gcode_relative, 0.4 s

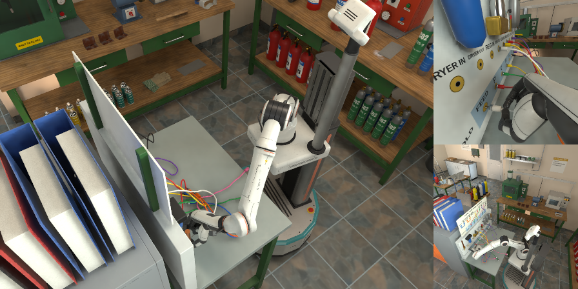R 685 351 69, 59 10 -80, 16 -99 0, 0, tips 24 55 155, 26 75 157, 10 64 89, -14 61 79, -31 59 72. Base. Camera 831 953 1409, -26 -58 -77, -92 39 1

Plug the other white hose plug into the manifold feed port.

G91 G1 X1.5 Y0.4 Z0.0
